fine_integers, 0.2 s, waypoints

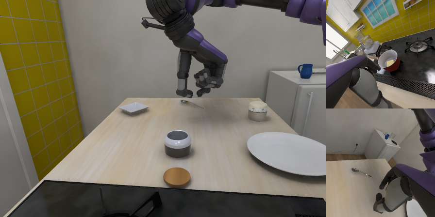R 484 -656 87, 6 -4 -100, -98 16 -6, 6, tips 30 58 196, 31 105 198, 11 76 129, -17 70 115, -37 68 104. L 761 -10 173, 0 0 -100, -100 0 0, 168, tips 26 19 216, 37 -182 218, 7 -183 219, -22 -184 213, -49 -181 180. Camera 1002 -155 301, -56 -76 -34, -80 60 -4
48366,-65573,8706,-20180,23787,-1056,644,2953,5803,19562,3072,10546,19761,1125,7589,12935,-1713,7039,11543,-3699,6835,10386,76077,-970,17319,22208,-22192,-55,16800,2643,1855,21619,3681,-18249,21826,699,-18307,21922,-2188,-18395,21277,-4903,-18086,17995

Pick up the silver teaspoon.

42693,-70036,8150,-21703,23262,-1119,666,2951,5779,19510,3066,10606,19782,1115,7608,12982,-1732,7045,11425,-3666,6857,10401,76042,-1029,17368,22231,-22199,1,16800,2642,1855,21619,3681,-18249,21826,699,-18307,21922,-2188,-18394,21277,-4903,-18086,17995
